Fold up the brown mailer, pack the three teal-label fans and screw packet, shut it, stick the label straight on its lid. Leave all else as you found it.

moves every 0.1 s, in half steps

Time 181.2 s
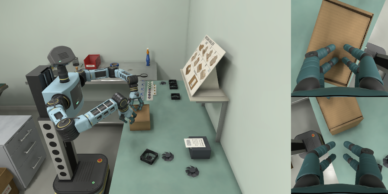C530 R470689504515590540594500465018t518483631i519518632m481517631r481483631e401654438 L480703557514591462406500467018t519517631i519483631m481489629r481514630e427661639

R518500483504532502500e492492496 L501498502m500480503r500514503
R534500468509560503500i500502500 L501484502m500480502r500515502
R546500453514586503500 L500468500m500483502r500513501
R556500444518604502500 L494448509500500500500r500504500
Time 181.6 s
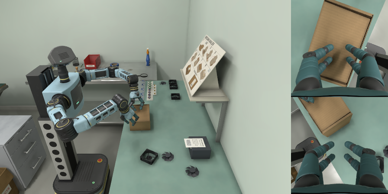C530 R475690500524589538581503442024t518480631i519520631m481520631r481480631e399654437 L480702557514591462406500466028t519522631i519478631m481470631r481527632e427660639

R559500437526612500500 L482430527504504499500m500504500r500496499
R562500438532614498500 L463434556510508501500m500509500r500494499
R562500438540612495500 L445454587517514503500m500510500r500494499
R563500439544610495500 L429478611522518505500
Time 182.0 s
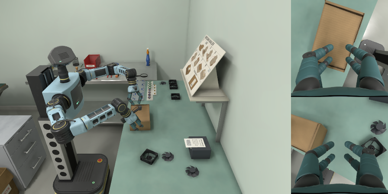C530 R486690489545584530531517407024t518480631i519520631m481520631r481480631e395655434 L475692564512593466405501470028t519522631i519478631m481475632r481524631e425656644

R564502437549608491500 L421494624525520505500
R564502437554606488500e489504495 L417500629525522505500
R565502435559602485500e495508496 L416502630525522505500
R564502437564598481500e495514496 L416502630526522507500
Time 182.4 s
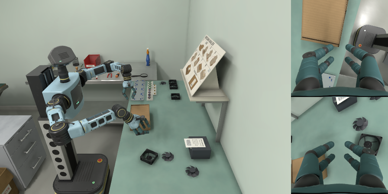C530 R497690478565574520477544413024t518480631i519520631m481520631r481480631e393656433 L463691584507597477402503481028t519522631i519478631m481478632r481522631e415655658

R565502438569594478500e500514500 L416502630526522507500
R564504437574592475500e506518501 L417502629526522507500
R565504438578586473500 L417502629526522507500
R559502444575576472500 L422502618525520505500
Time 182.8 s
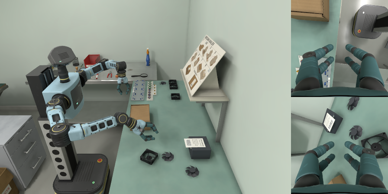C530 R508691468580559509449576459024t518480631i519520631m481520631r481480631e393659433 L449692605503599490400503493028t519522631i519478631m481478632r481522631e402655670

R549502454563560475500 L433500599520516506500
R533500466544542480500 L452500570515512505500
R518500481526524488500 L473500539
hold
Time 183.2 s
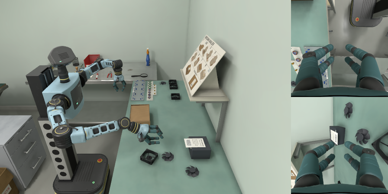C530 R515691461588548501452588498024t518480631i519520631m481520631r481480631e395662434 L441692619501600499400501501028t519522631i519478631m481478632r481522631e391656675

L494500506504500502500
hold
hold
hold
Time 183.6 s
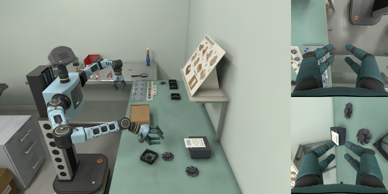C530 R516691461588547501453588500024t518480631i519520631m481520631r481480631e395662434 L440692619500600500400500501028t519522631i519478631m481478632r481522631e391656675

hold
R497498499
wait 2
B504502499
B514507498
B528515496
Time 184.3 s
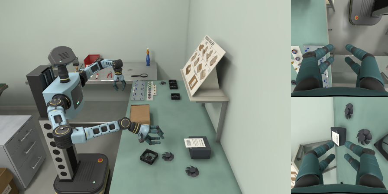C530 R516690461589547501453589500024t518480631i519520631m481520631r481480631e397662435 L442691620500600500400500502028t519522631i519478631m481478632r481522631e394656676

B539521495
B544524494
B541522494
B532517495
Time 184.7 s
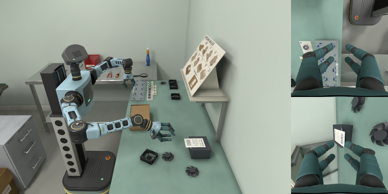C530 R534691468588547499453588500024t518480631i519520631m481520631r481480631e412662443 L462692628499600500400499503028t519522631i519478631m481478632r481522631e413656684

B519510497
hold
hold
hold
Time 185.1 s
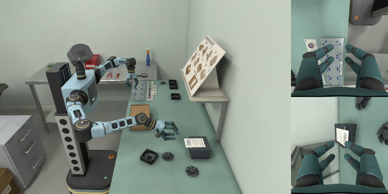C530 R537690469588547498453588501024t518480631i519520631m481520631r481480631e416662445 L466692629500600500400500504028t519522631i519478631m481478632r481522631e418656687

hold
hold
hold
hold
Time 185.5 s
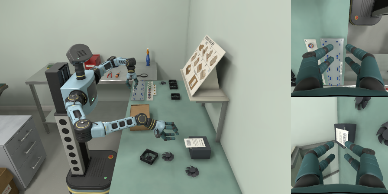C530 R538691469588547499453588501024t518480631i519520631m481520631r481480631e416662445 L466692629500600500400500504028t519522631i519478631m481478632r481522631e419656686

hold
hold
hold
R505526504
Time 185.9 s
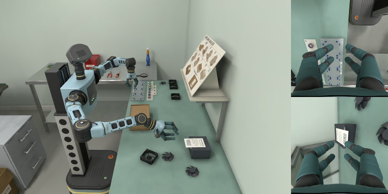C530 R538691469588547499453588501024t518480631i519520631m481520631r481480631e416662445 L466692629500600500400500504028t519522631i519478631m481478632r481522631e419656686

R512552507
R517574511
R517578511
R510556508
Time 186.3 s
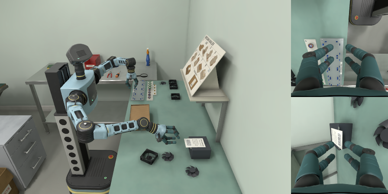C530 R540700470588547499453588501024t518480631i519520631m481520631r481480631e419666447 L466692629500600500400500504028t519522631i519478631m481478632r481522631e419656686

R503530505
hold
hold
hold
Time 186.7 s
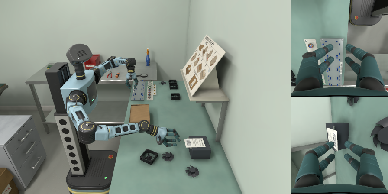C530 R541704471588547499453588501024t518480631i519520631m481520631r481480631e420668448 L466692629500600500400500504028t519522631i519478631m481478632r481522631e419656686

hold
R513506498500498500500
R527514497
R542520494
R549522494
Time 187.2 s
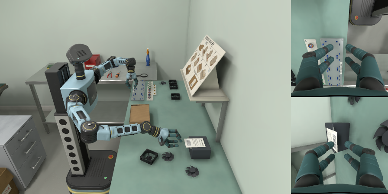C530 R544706470588547500453588501024t518480631i519520631m481520631r481480631e423668450 L466692629500600500400500504028t519522631i519478631m481478632r481522631e419656686

R551516498
R548508500
R540504500e542498535
R529500500e532494527
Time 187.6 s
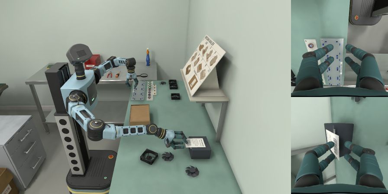C530 R553709470588547500453588500024t518480631i519520631m481520631r481480631e430669455 L466692629500600500400500504028t519522631i519478631m481478632r481522631e419656686

R517498501
hold
hold
hold
hold
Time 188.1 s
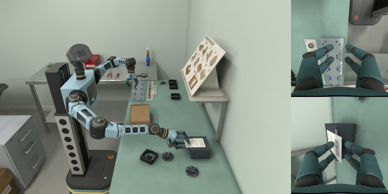C530 R555709470588547499453588500024t518480631i519520631m481520631r481480631e432668457 L466692629500600500400500504028t519522631i519478631m481478632r481522631e419656686

Rt500505500i500494500m500495500r500504500 Lt500506500i500494500m500494500r500506500
hold
Rt500505500i500494500m500495500r500504500
Rt500505500i500494500m500495500r500504500
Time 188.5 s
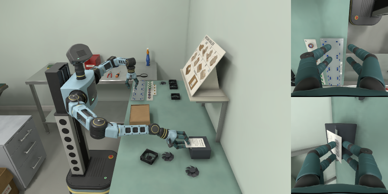C530 R555709470588547499453588500013t518485631i519514631m481515631r481484631e432668457 L466692629500600500400500504039t519528631i519472631m481472632r481528631e419656686

Rt500505500i500494500m500495500r500504500
Rt500505500i500494500m500495500r500504500
Rt500505500i500494500m500495500r500504500
Rt500505500i500494500m500495500r500504500
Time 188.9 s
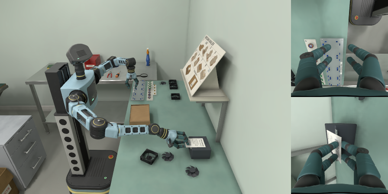C530 R555709470588547499453588500001t518491631i519508632m481510631r481488631e432668457 L466692629500600500400500504040t519528631i519472631m481472632r481528631e419656686

Rt500505500m500495500r500504500
Rt500500499m500495500r500504500
Ri500497499r500504500
Rt500505498i500494497m500496498r500502499
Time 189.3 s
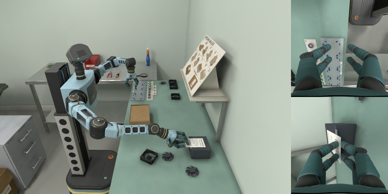C530 R555709470588547499453588500000t518491631i519506632m481507632r481491631e432669457 L466692629500600500400500504040t519528631i519472631m481472632r481528631e419656686

Rt500510497i500489495m500491495r500508496
Rt500514495i500484492m500486492r500513493
R500496500t500513494i500483491m500485492r500515493 L500498500500492500500
R502490499i500483491r500514493 L505498497500480500500
